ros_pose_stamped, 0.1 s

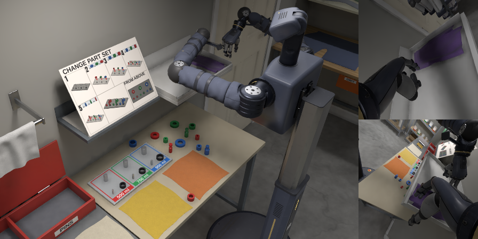R 478 -270 457, 0 0 -100, 0 100 0, 57, tips 9 -11 122, 21 60 125, 4 61 125, -9 33 67, -20 33 63. L 599 -89 455, 29 16 -94, -50 86 -1, 31, tips 21 -44 81, 21 -88 125, 4 -92 125, -10 -40 66, -23 -38 59. Base. Camera -466 1330 1431, 49 -62 -62, -76 -65 4
right_pose: {position: {x: 0.4784, y: -0.2698, z: 0.4572}, orientation: {x: -0.002, y: 1.000, z: 0.002, w: 0.002}}
right_gripper: {position: 0.0567}
right_thumb: {thumb_x: 0.0086, thumb_y: -0.0114, thumb_z: 0.1225}
right_index: {index_x: 0.0208, index_y: 0.0598, index_z: 0.1255}
right_middle: {middle_x: 0.0040, middle_y: 0.0607, middle_z: 0.1251}
right_ring: {ring_x: -0.0091, ring_y: 0.0328, ring_z: 0.0669}
right_little: {little_x: -0.0197, little_y: 0.0335, little_z: 0.0625}
left_pose: {position: {x: 0.5986, y: -0.0888, z: 0.4553}, orientation: {x: -0.258, y: 0.951, z: 0.040, w: 0.163}}
left_gripper: {position: 0.0313}
left_thumb: {thumb_x: 0.0209, thumb_y: -0.0437, thumb_z: 0.0805}
left_index: {index_x: 0.0214, index_y: -0.0882, index_z: 0.1254}
left_middle: {middle_x: 0.0042, middle_y: -0.0918, middle_z: 0.1255}
left_ring: {ring_x: -0.0097, ring_y: -0.0403, ring_z: 0.0661}
left_little: {little_x: -0.0225, little_y: -0.0383, little_z: 0.0593}
base: {forward: 0.0000, left: 0.0000, turn_left: 0.000}

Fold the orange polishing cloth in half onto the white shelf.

right_pose: {position: {x: 0.4633, y: -0.2683, z: 0.4622}, orientation: {x: -0.002, y: 1.000, z: 0.002, w: 0.001}}
right_gripper: {position: 0.0564}
right_thumb: {thumb_x: 0.0083, thumb_y: -0.0110, thumb_z: 0.1231}
right_index: {index_x: 0.0207, index_y: 0.0602, index_z: 0.1259}
right_middle: {middle_x: 0.0040, middle_y: 0.0606, middle_z: 0.1254}
right_ring: {ring_x: -0.0097, ring_y: 0.0325, ring_z: 0.0667}
right_little: {little_x: -0.0182, little_y: 0.0335, little_z: 0.0625}
left_pose: {position: {x: 0.5697, y: -0.0628, z: 0.4615}, orientation: {x: -0.258, y: 0.955, z: 0.038, w: 0.141}}
left_gripper: {position: 0.0311}
left_index: {index_x: 0.0207, index_y: -0.0874, index_z: 0.1260}
left_middle: {middle_x: 0.0042, middle_y: -0.0918, middle_z: 0.1248}
left_ring: {ring_x: -0.0097, ring_y: -0.0404, ring_z: 0.0670}
left_little: {little_x: -0.0224, little_y: -0.0383, little_z: 0.0592}
base: {forward: -0.0001, left: 0.0000, turn_left: 0.000}
